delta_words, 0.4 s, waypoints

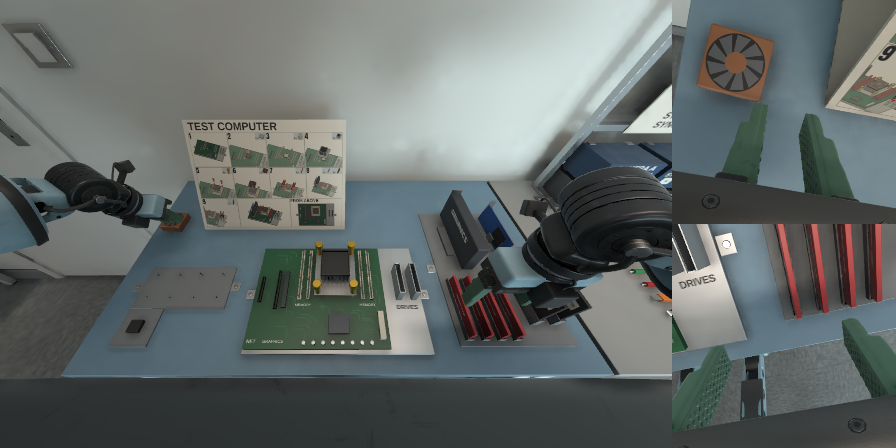R 271 369 147, 0 100 0, 100 0 1, 84. L -443 452 397, 3 90 44, 100 -2 -3, 26. Base. Head 0 50. Camera 528, 0 77 64, 100 0 0

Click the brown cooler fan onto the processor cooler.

R down 1 tipaway 0 L left 49 down 5 away 18 tipaway 3 cw 2 tipleft 1 B500500500 E500500
